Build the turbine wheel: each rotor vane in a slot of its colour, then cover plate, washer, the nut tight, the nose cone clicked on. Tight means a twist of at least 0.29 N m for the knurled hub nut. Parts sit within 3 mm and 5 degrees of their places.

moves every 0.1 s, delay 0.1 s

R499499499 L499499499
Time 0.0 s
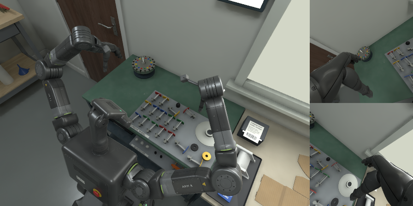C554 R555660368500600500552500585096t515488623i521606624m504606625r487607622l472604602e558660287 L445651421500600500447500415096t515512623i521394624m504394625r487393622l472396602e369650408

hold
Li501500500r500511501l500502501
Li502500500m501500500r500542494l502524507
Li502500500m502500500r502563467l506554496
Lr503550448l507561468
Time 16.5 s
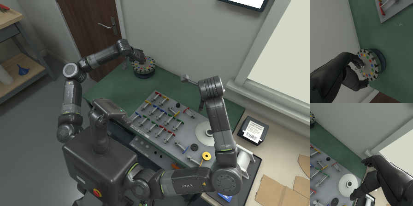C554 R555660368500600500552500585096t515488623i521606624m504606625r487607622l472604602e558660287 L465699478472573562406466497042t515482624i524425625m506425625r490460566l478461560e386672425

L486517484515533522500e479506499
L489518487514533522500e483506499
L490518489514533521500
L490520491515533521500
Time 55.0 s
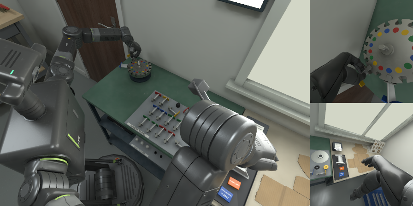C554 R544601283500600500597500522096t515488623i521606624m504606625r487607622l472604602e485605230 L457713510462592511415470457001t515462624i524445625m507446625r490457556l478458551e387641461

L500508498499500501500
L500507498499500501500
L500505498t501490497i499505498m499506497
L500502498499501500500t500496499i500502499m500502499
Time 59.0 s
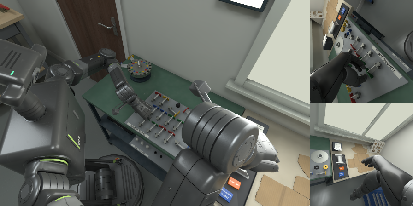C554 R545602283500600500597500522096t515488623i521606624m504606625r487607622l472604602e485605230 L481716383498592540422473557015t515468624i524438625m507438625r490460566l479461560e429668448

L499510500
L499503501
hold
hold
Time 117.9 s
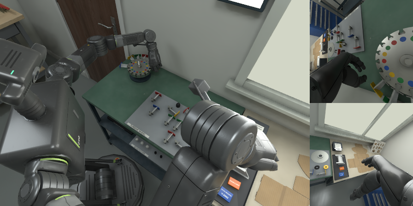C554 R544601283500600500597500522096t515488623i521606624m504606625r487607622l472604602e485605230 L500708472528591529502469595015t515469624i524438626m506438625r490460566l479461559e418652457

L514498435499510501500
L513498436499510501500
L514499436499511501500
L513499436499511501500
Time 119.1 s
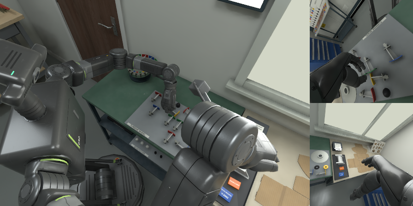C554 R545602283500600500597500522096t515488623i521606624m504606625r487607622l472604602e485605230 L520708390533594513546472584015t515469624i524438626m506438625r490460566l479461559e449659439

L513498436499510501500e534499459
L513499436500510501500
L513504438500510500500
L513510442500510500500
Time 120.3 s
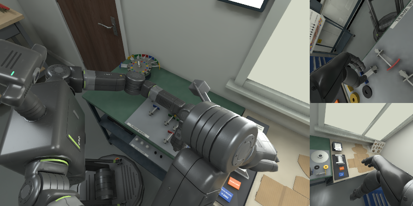C554 R544602283500600500597500522096t515488623i521606624m504606625r487607622l472604602e485605230 L531722343532595504567474570015t515469624i524438626m506438625r490460566l479461559e472664399

hold
L499499501500501500500
L499500501
L499504501
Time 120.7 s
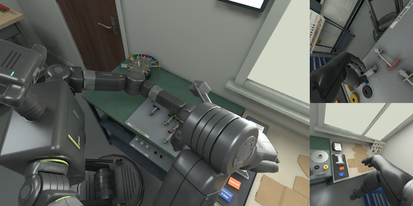C554 R545602282500600500597500522096t515488623i521606624m504606625r487607622l472604602e485605230 L531722343532595504567474569015t515469624i524438626m506438625r490460566l479461559e472664399

L499510501
L499514501
L499515501
L499512500
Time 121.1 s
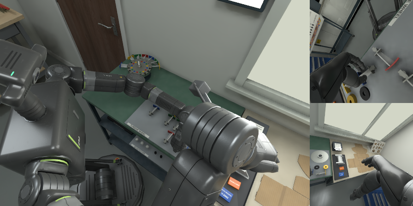C554 R545602282500600500597500522096t515488623i521606624m504606625r487607622l472604602e485605230 L532727343532595504567474569015t515469624i524438626m506438625r490460566l479461559e472666398

L499507500t500497500i500504500m500503500
L499502501t500496500i500506500m500504500
L499500501500501500500t500496500i500506500m500504500
Lt500496500i500506499m500504500
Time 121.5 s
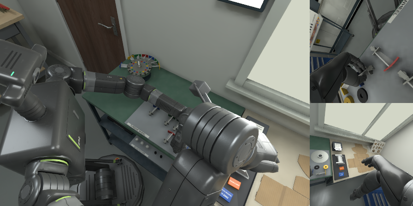C554 R545602282500600500597500522096t515488623i521606624m504606625r487607622l472604602e485605230 L532730343532595504567474569009t515466624i524442626m506441625r490460566l479461559e471668396

L498498500500499500500t500496500i500506499m500504500
Lt500496500i500504500m500505500
L499499501t500501500i499500500m500505500
Lt500496499i499502499m500501499
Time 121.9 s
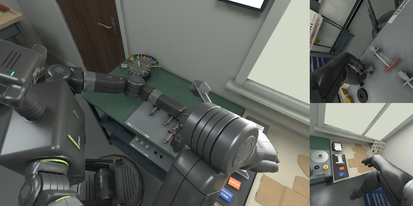C554 R545602282500600500597500522096t515488623i521606624m504606625r487607622l472604602e485605230 L531730343532595504567474570003t515464625i525446626m506445626r490460566l479461559e471668396

L499499501t501489497i498505498m500502498r500500498l500499499
Lt501483494i498507497m500504497r500500497l501500497
Lt501483494i498508497m499506497l501499497
Li498509497m499507497r500500497
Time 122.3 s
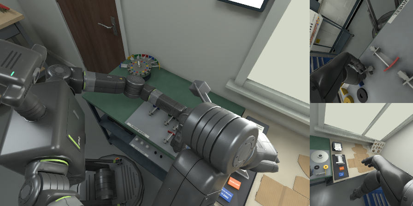C554 R545602282500600500597500522096t515488623i521606624m504606625r487607622l472604602e485605230 L532730343532595504567474570001t515462624i523446625m507445625r490460563l479461557e471668396

Lr500500497l501499498
L498499502l500500498e501497502
Lr500500497l500500498
hold
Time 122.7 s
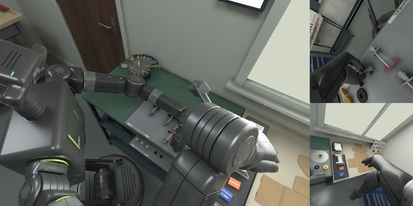C554 R545602282500600500597500522096t515488623i521606624m504606625r487607622l472604602e485605230 L531730343532595504567474570001t515462624i523447626m506446625r490460560l479460555e471667397

Lm500507496r500499497l500499498
hold
hold
L499495501r500499499l500499498
L498488501
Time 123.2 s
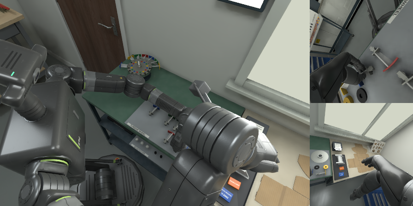C554 R545602282500600500597500522096t515488623i521606624m504606625r487607622l472604602e485605230 L531730343532595504567474570001t515462624i523447626m507446625r490459557l478459552e471667397

L498476502
L498467504m499507497r500499499
L496461513500499499500
L493459525500497500500
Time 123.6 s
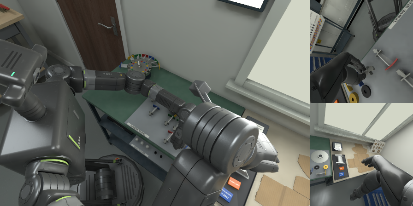C554 R545602282500600500597500522096t515488623i521606624m504606625r487607622l472604602e485605230 L531719345532595504567474570001t515462624i523447626m506446625r490458556l478458551e472664400

L489466541500495500500e490486540
L486475554500494500500e483489547
L483485561500494500500e476495548
L483492563500493501500e472498545
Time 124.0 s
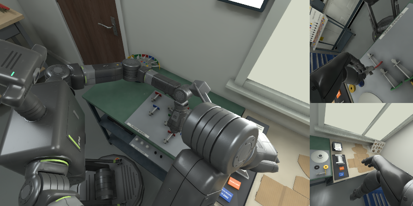C554 R545602283500600500597500522096t515488623i521606624m504606625r487607622l472604602e485605230 L526707363533594506561474574001t515462624i523447626m506446625r490457556l478458551e467658416

L483498563500493501500e469499542
L483500564500493501500e468499539
L483499563500493500500e467498535
L483499563500493500500e467496531
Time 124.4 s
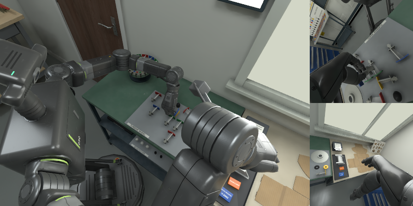C554 R545602283500600500597500522096t515488623i521606624m504606625r487607622l472604602e485605230 L519706390531595509554474580001t515462624i523447626m506446625r490457556l478458551e454658435

L483498564500493500500
L483499564500493501500
L483499564501493501500
L483499563501493500500
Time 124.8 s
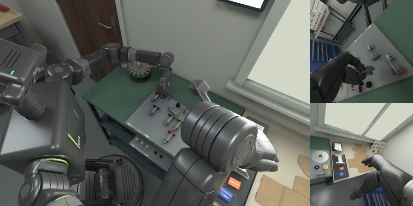C554 R544601283500600500597500522096t515488623i521606624m504606625r487607622l472604602e485605230 L512706417530595512545475586001t515462624i523447626m506446625r490457556l478458551e439656447

L483499562500493500500
L483499563500493500500e480492512
L484498562501493500500e484490510
L483498563501493500500e487491508
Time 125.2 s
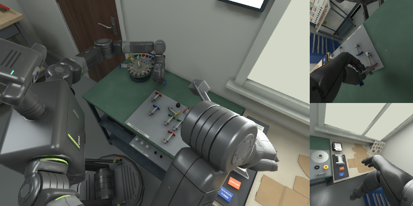C554 R544601283500600500597500522096t515488623i521606624m504606625r487607622l472604602e485605230 L505706444529595515536475590001t515462624i523447626m506446625r490457556l478458551e428654453

L483499561500493501500
L484498559500493500500
L487499549501494500500
L490502536501496500500
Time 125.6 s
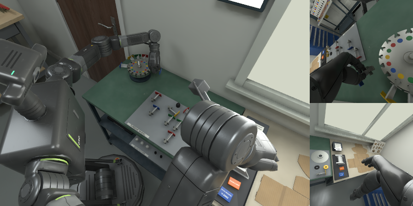C554 R544601283500600500597500522096t515488623i521606624m504606625r487607622l472604602e485605230 L497706470527595518527475593001t515462624i523447626m506446625r490457556l478458551e425651456

L494506520501498500500
L497508509
L499507501
hold
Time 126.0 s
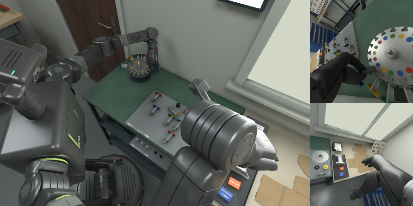C554 R544601283500600500597500522096t515488623i521606624m504606625r487607622l472604602e485605230 L495709478526595519524475594001t515462624i523447626m506446625r490457556l478458551e426651455

L499499499
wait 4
L500498498
L501497497
hold
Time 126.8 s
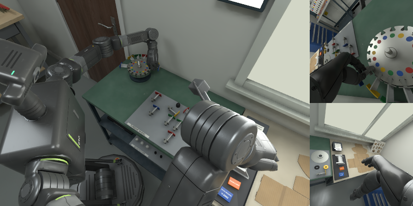C554 R544601283500600500597500522096t515488623i521606624m504606625r487607622l472604602e485605230 L495710478526595519524474594001t515462624i523447626m506446625r490457556l478458551e427652455

L499498499
hold
L499499499501499500500
L500499498503499501500
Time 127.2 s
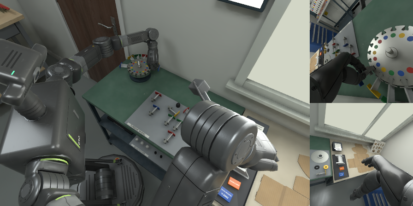C554 R544601283500600500597500522096t515488623i521606624m504606625r487607622l472604602e485605230 L496710478526595519524474594001t515462624i523447626m506446625r490457556l478458551e427652455

L500500497504500501500
L500501497503500500500
L499502498
L499501499
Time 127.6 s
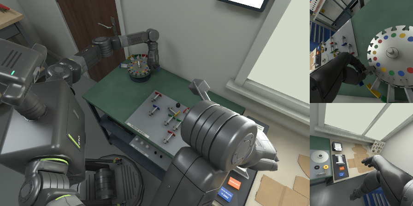C554 R544601283500600500597500522096t515488623i521606624m504606625r487607622l472604602e485605230 L496711478525594523524471593001t515462624i523447626m506446625r490457556l478458551e426652455

L499500500
L499500499
L499500499
L498500499
